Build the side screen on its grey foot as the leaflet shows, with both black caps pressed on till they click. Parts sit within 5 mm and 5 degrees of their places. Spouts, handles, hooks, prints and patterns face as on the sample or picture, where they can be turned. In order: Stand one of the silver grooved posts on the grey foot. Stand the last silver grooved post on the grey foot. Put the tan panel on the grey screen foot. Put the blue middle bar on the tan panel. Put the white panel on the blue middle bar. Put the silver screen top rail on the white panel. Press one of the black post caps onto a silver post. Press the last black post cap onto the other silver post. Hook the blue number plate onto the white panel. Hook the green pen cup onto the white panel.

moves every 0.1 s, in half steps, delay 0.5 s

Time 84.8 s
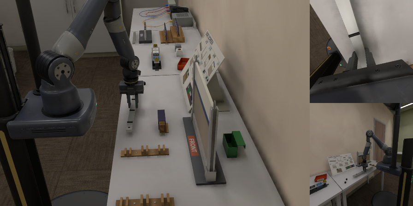C529 R470694588501600500600499496024e454554573

R552432433
R552432435
R552432435500498500500
R553432437
R553430439498498500500
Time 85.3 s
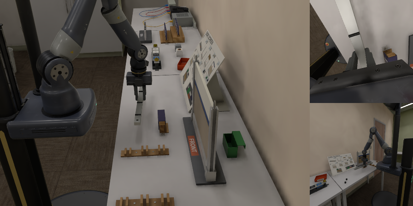C529 R481677573501600501600499497024e450541555

R553428439
R553426441
R553424443500498498500
R552424445
R552422445500498500500
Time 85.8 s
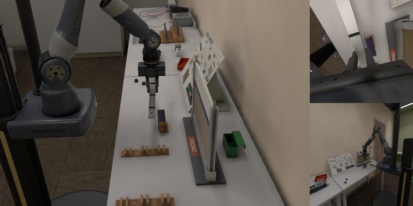C529 R496658556500600501600500498024e444534540

R554424447
R558426447500498500500
R560428444
R563438440498498500500
R567452437
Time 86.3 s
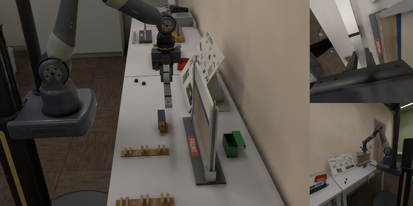C529 R510638540501600500600499500024e440532532

R571470437
R567488439
R547506454
R527516473
R511512489
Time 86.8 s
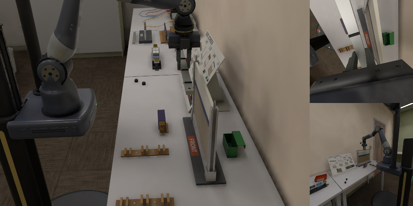C529 R526619525500600500600500502024e445535527

hold
hold
hold
hold
hold
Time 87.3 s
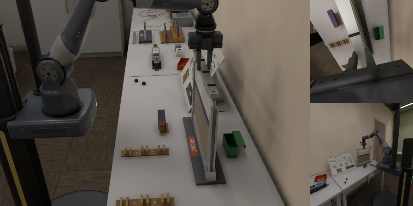C529 R541617512500600500600500502024e458543522

R496498502
hold
R496498500
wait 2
R498506498
R498516498502498500500
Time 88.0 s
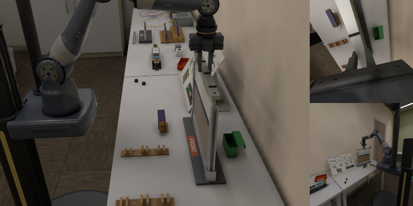C529 R542617512500600499600500502024e459543522

R498520500
R498520500
R498520500
R496520499
R498520498
R498518500
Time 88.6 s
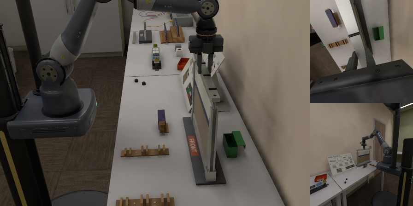C529 R541620511500600500600500503024e459543522

R498510500
hold
hold
R498502500500500500522
hold
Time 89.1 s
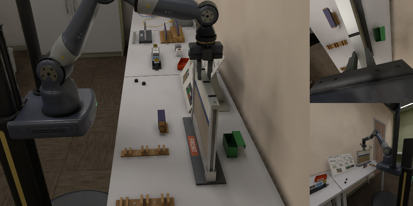C529 R541626511500600500600500503024e460544521

hold
hold
hold
hold
R498480498
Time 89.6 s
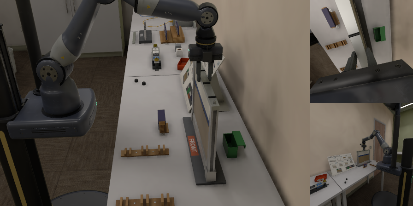C529 R541627512500600500600500503033e461545522

R496462500500500500495
R495452505
R490452513
R474460537
R462470565
R450480585
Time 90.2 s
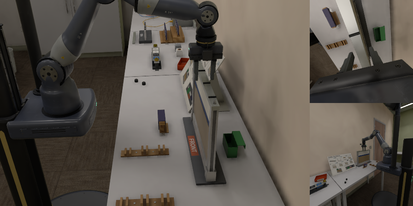C529 R541624512500600500600500503045e460544522

R447490593
R447498593
R449504595
R451510595
R451516595
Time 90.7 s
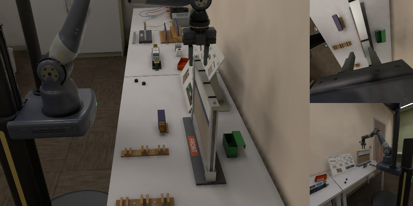C529 R535614522500600500600500503041e454539525

R455522594
R457528594
R457532594502502500500
R459534592
R461538591
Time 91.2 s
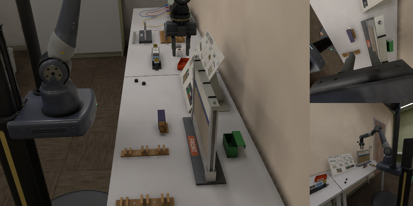C529 R522616548501600499600499503041e442533534

R463540591
R463542591
R463544591
R463546589
R462546587
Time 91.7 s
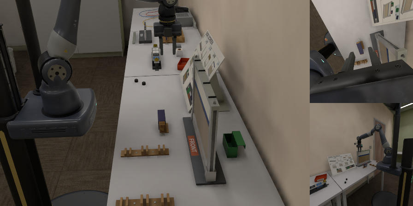C529 R511624574501600500600499502041e439533543

R462548587
R462548587
R464548585
R462548587
R460548586
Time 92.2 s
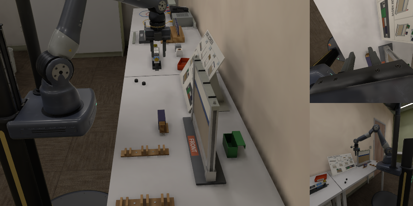C529 R501636600501600500600499502041e441536554

R460548586
R460548586
R460548586
R460550584
R458550584
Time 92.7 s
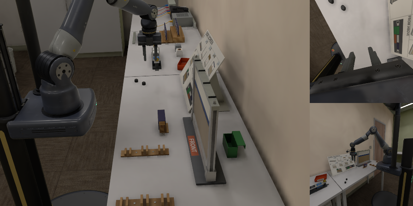C529 R491650624500600500600500502041e443544570

R458550584
R460552584
R463552577
R464550569
R472542552
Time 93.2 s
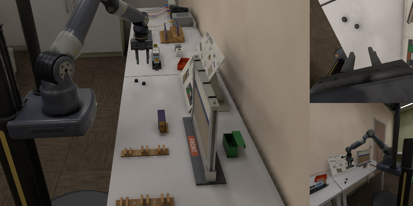C529 R480664648500600500600500502041e442557587

R484530530
R494516513
hold
hold
hold
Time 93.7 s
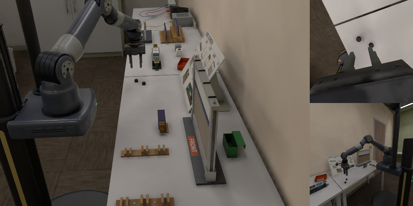C529 R470678669500600500600500502041e439575602

hold
hold
R501498496
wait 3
R500512498
R500528498
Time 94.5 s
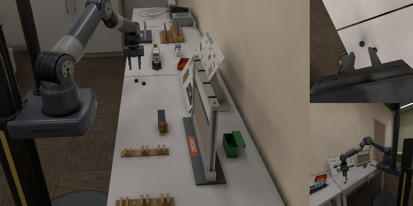C529 R469681672500600501600500502041e438580605

R500546498
R500558498
R500558496500500498500
R500548498
R500536498
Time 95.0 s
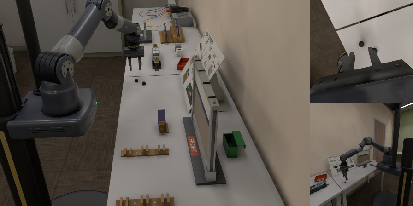C529 R469683672500600501600500502041e439580605

R500524498
hold
R498502498
R500498498502500500460
hold
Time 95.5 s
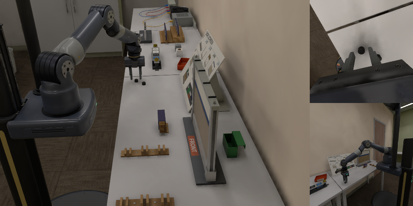C529 R469697672501600500600499502041e440589608

R500498498500500500500
hold
hold
hold
hold
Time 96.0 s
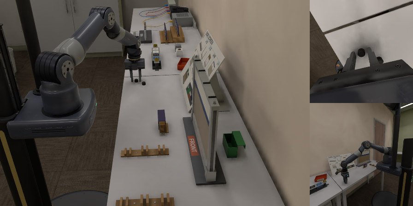C529 R469700672501600501600499502030e440591609

hold
R500480498
R500460496
R508442483
R516436466
R528430446
R534428429
R539428421
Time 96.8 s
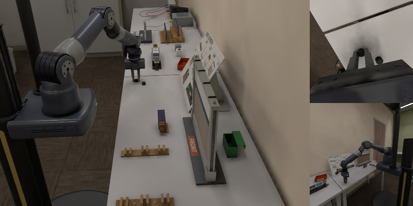C529 R469699672501600501600499502020e440590608

R541430420
R543432420
R543434420
R547436420
R550436417
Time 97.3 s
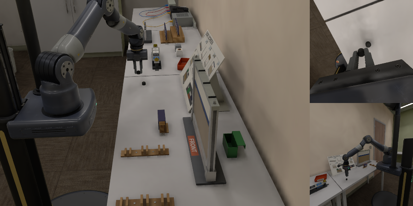C529 R475682661501600501600499502020e442573600

R551440419
R552440419
R554440419
R552440419
R553442421
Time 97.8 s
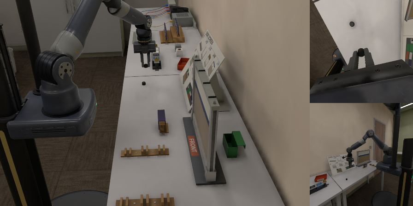C529 R487663639501600501600499502020e445555583

R553442421
R552442419
R554440417
R554440417
R552442419
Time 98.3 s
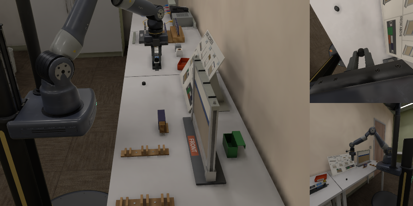C529 R501647617501600501600499502020e447545568

R552442419
R554444419
R554444417
R552446419
R552448419
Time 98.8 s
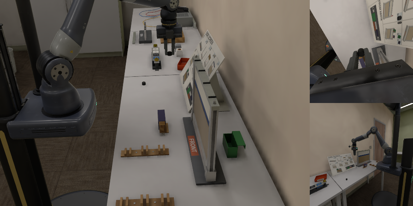C529 R516632596501600501600499502020e448541555

R551454423
R539470441
R523486461
R511494478
hold
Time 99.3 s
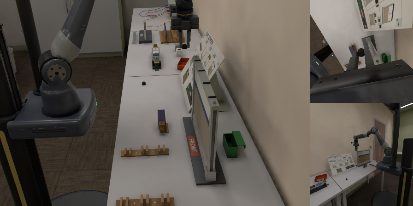C529 R531616574501600501600499502020e452540546

hold
hold
hold
hold
R496498500
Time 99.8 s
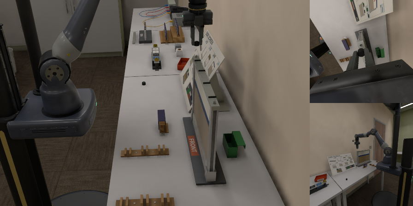C529 R541610560501600500600499502020e458543541

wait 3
R498516498500498500500
R498532498
R498540498
R498536498
R496530499
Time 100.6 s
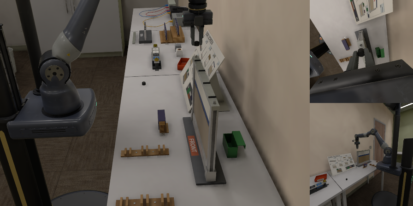C529 R540610560501600500600499502020e458543541

R498520498
R498514498
R498514498
R498516498
R498514498
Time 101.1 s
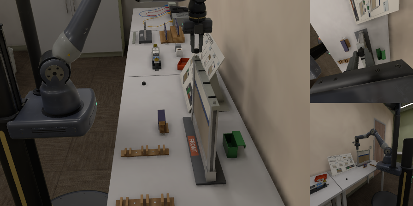C529 R540618560501600500600499503020e459544541

R498512498
hold
hold
R498506498
R498502498500500502522
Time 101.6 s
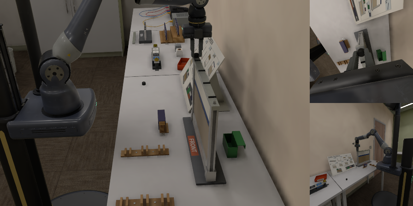C529 R540622560502600500600498503020e459544541

R498500498
hold
hold
hold
hold
R498480500
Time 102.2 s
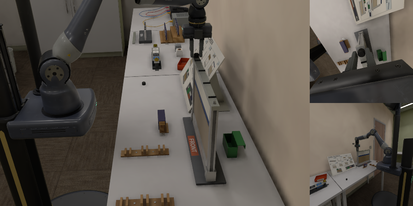C529 R540623560501600500600499503025e459545541

R496462500
R493450505
R490448513
R476460537
R461480561
R449500577
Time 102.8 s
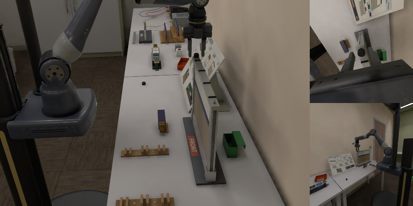C529 R541621560501600500600499503042e459544541

R446518581
R444532583
R446540581
R447544577
R447546575
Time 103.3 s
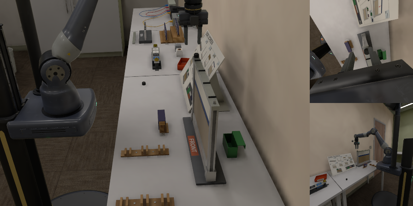C529 R536611569501600500600499503042e455542544

R449550575
R451552573
R452554572
R452556572
R454558570
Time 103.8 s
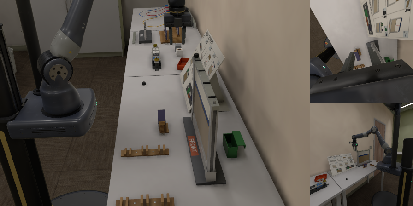C529 R521620591501600500600499503042e449540552

R454558572
R454560572
R456560570
R458560570
R456562572
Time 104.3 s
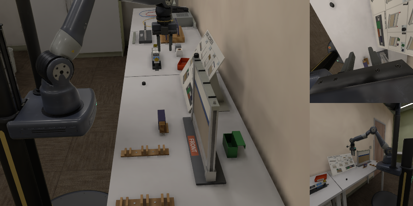C529 R508635612501600500600499503042e447543563

R458562570500502500500
R458564570
R458564570
R460566569
R463564563
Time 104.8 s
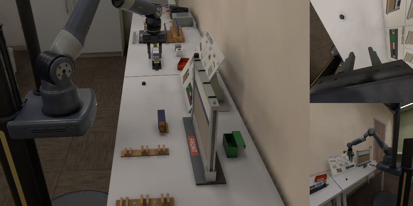C529 R497651632501600500600499503042e447551577

R466560555
R477548539
R485536524
R493518509
hold
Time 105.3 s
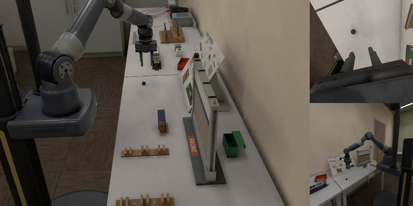C529 R486669652501600500600499502042e446565592

hold
hold
hold
hold
R500498498
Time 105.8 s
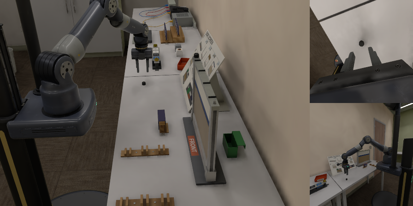C529 R480681661500600500600500502042e444576600

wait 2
R500512498
R500528498
R500548498
R500558498
R500558498
R500546498
R500534498
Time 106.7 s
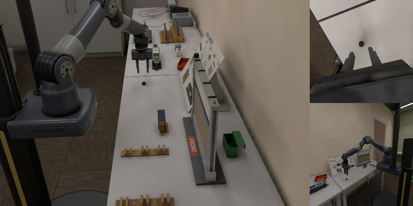C529 R480683661501600500600499502042e445576600

R498526498
R498512498
hold
hold
R500498498500500500460
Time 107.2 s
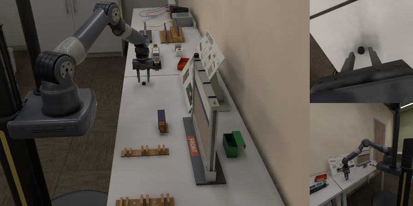C529 R481697661500600500600500502042e447585603

hold
hold
hold
hold
hold
hold
